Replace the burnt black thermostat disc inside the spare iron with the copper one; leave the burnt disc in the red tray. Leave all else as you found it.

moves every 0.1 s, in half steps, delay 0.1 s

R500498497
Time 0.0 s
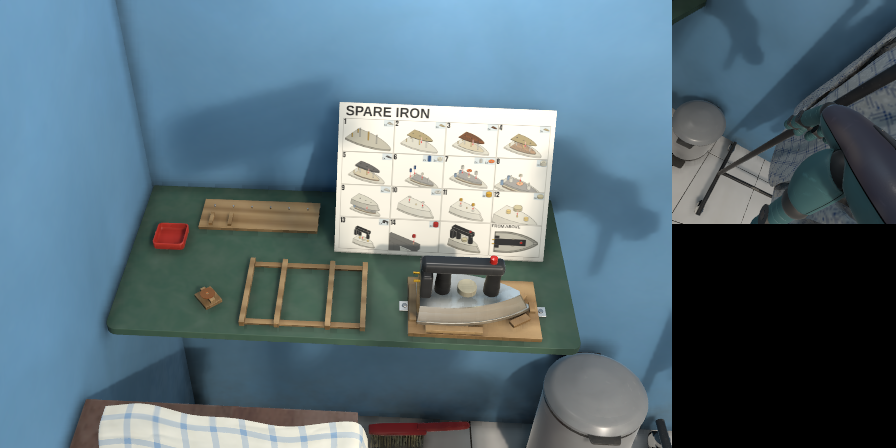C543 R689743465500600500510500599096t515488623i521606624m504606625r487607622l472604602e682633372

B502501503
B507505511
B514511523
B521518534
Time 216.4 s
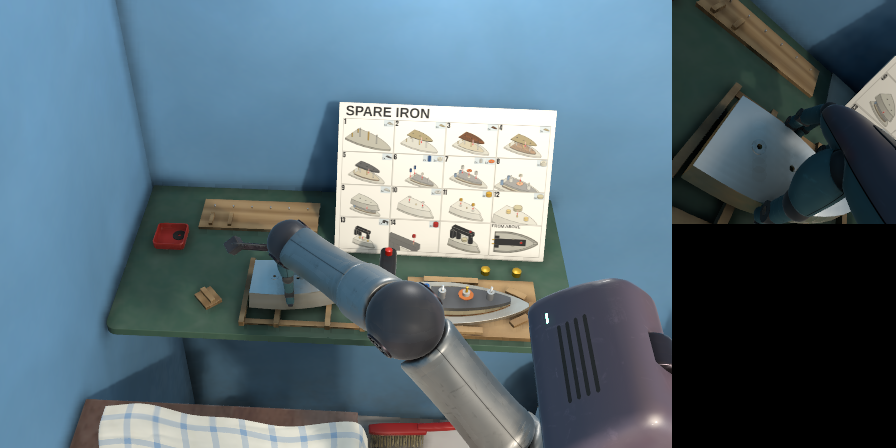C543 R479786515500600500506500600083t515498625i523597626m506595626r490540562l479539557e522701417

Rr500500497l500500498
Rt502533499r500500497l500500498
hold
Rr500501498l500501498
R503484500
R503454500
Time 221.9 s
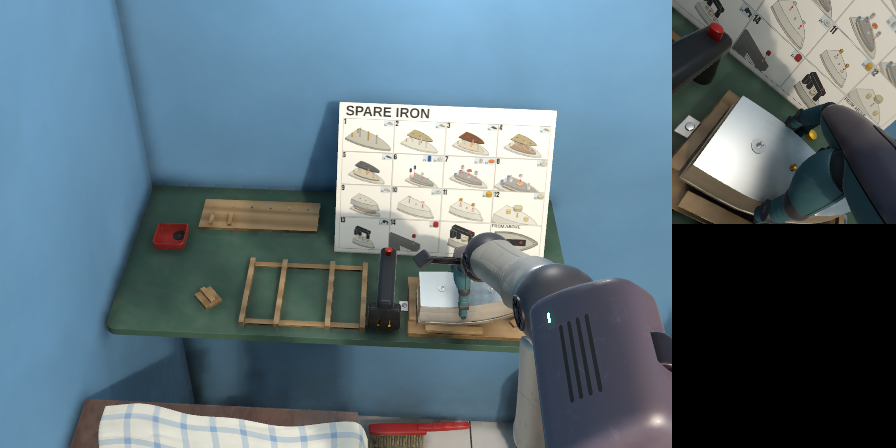C543 R558784506501600500504500600083t515499625i523598626m506596626r490543556l478542551e564682405

Rt500508501i500496501m500496500
R503504497t500499500i500501500m500501500
Rt500497500i500503500m500503500
Rt500495499i500504499m500504500
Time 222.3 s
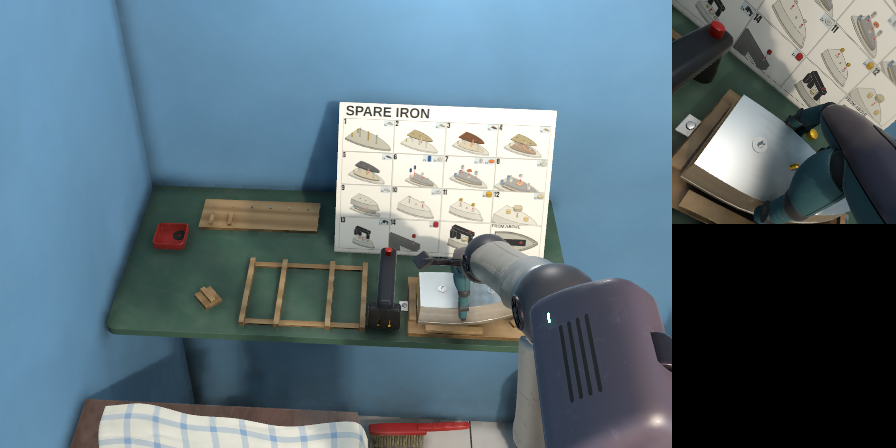C543 R558785505501600500504500600087t515497625i523600625m506598625r490543556l478542551e564683406

Rt500492498i500504499m500509500r500499502l501498502
Ri500504499r500498506l500499503
Rm500505500r500499504l501498506
Rt500498500i500501500r500499503l500499503
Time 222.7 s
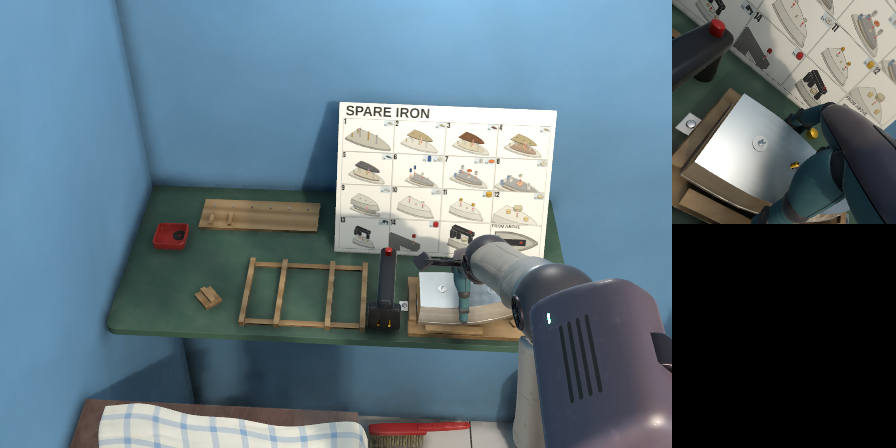C543 R558785505501600500504500600096t515490623i524606624m506606626r490541560l478541553e564683406

Rt500499500r500500502
Rl500500502
Rr500500502l500500503
Rr500500502l500500502
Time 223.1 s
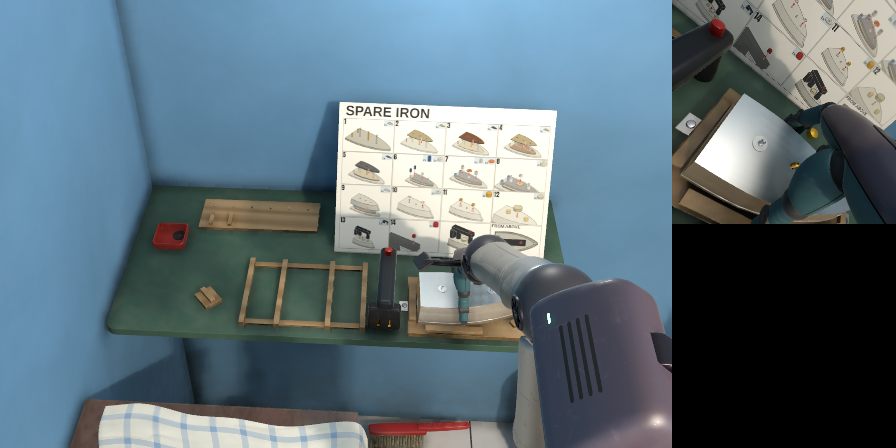C543 R558785505501600500504500600096t515488623i524606624m506607626r490541562l478540557e564683406

Rr500500502l500500502
R500496500r500500502
R500480500
R497462503t501499500r500499501l501499501
R484460521r500499501
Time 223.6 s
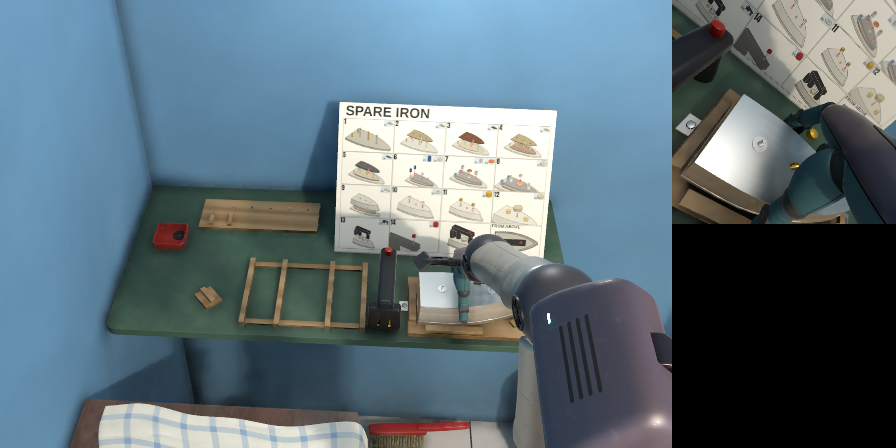C543 R558785505501600500504500600096t515488623i524606624m506607626r490541565l478540559e564682405

R470468540500502500500
R459482555499504501500
R456494558
R467504546
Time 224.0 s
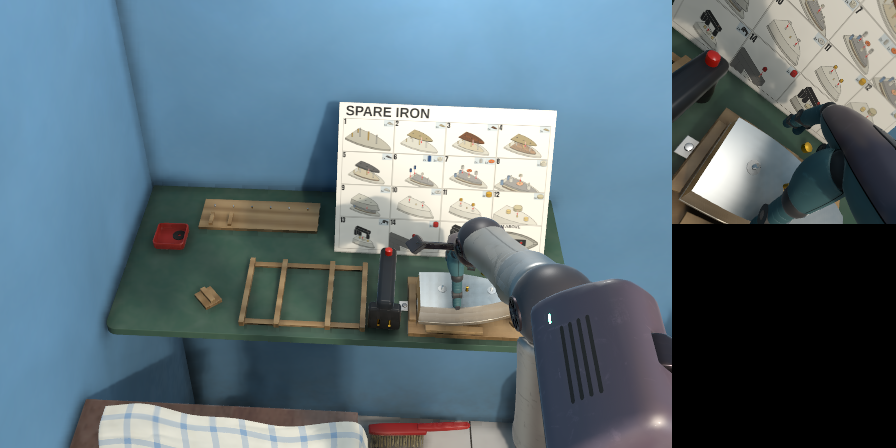C543 R554779510501600500505500600096t516487623i524606624m506607626r490540566l479539560e562683407

R483512531
R495510520
R501506517
R502502515
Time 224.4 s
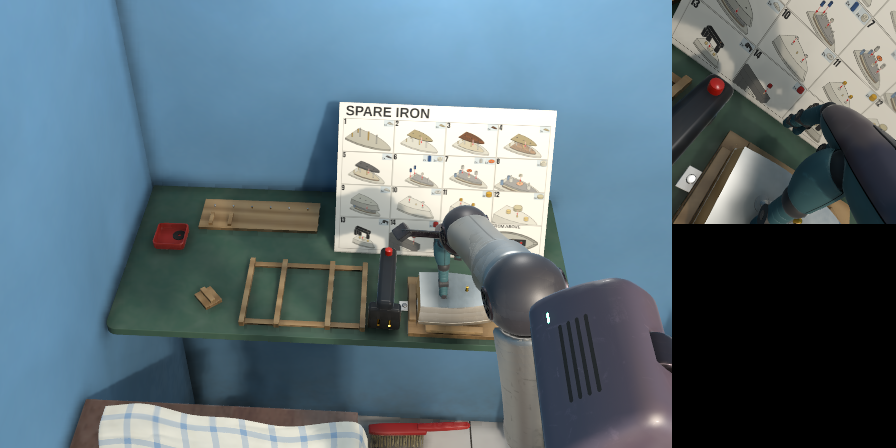C543 R550780517500600499506501600096t516487623i524606624m506607626r490540566l479539560e556685413

R502500515
Rt499501500
R503498503
R505494488
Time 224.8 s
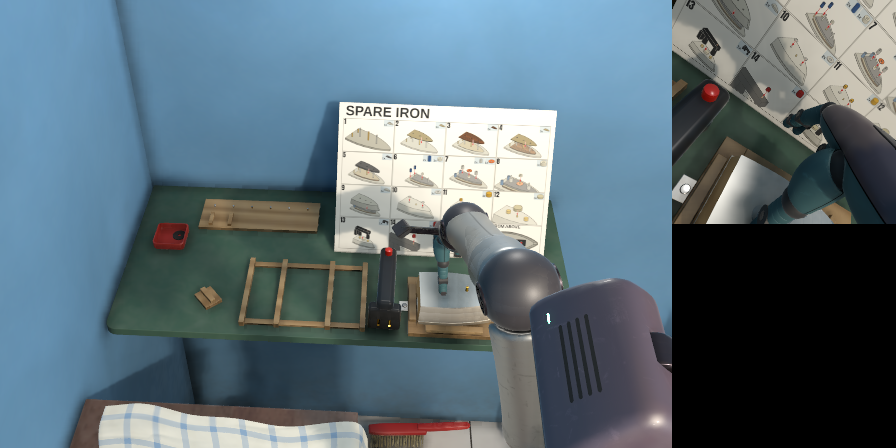C543 R550781519500600499506501600096t516486622i524606624m506607626r490540566l479539560e555685415

R516488476t499503501
R548488473t499503501
R584490475t500501501
R610496485t501500500
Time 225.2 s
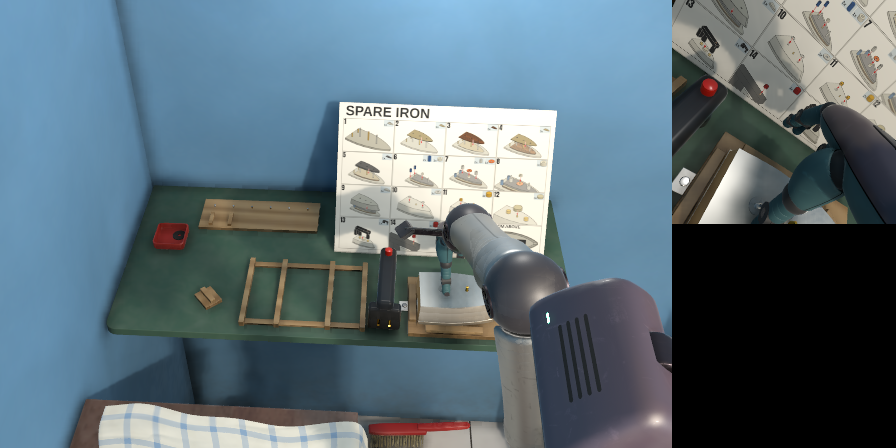C543 R553779516500600500505500600096t514488623i524606624m506607626r490540566l479539560e560684411

R617500492
R592506499
R558510504t500499500
R526510510
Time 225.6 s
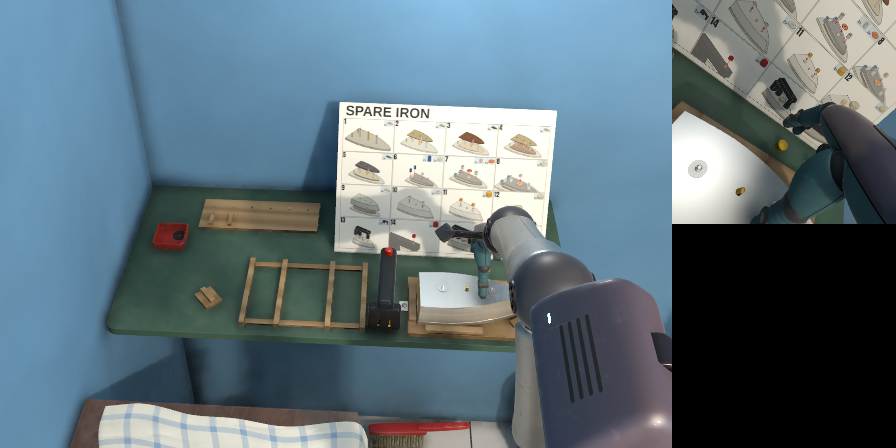C543 R570779515500600500505500600096t515488623i524606624m506607626r490540566l479539560e565683412

R509506514
R505502515
R502500515
hold
